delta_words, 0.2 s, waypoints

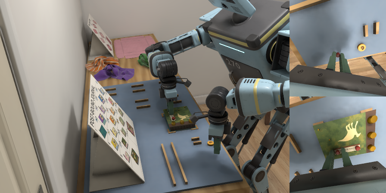R 52 711 1273, 0 100 0, 13 0 -99, 23. L 203 718 966, 0 100 0, 34 0 94, 12. Base. Camera 763, -4 44 90, 100 9 0

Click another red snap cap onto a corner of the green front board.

R up 7 away 1 tipaway 0 L left 14 up 19 away 28 ccw 3 close 5 B500500500
